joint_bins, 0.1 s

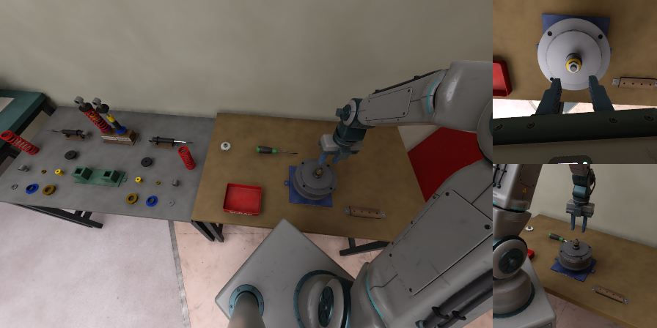R joints -22 21 12 119 -6 40 172, 417 228 219, -1 0 -100, 72 -70 -1, 38. Torso joints 596. Base. Head 44 60. Camera -28 196 791, 36 35 -87, 69 -72 0

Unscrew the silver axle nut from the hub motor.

112 132 109 130 140 122 126 89 128 128 128 128 128 128
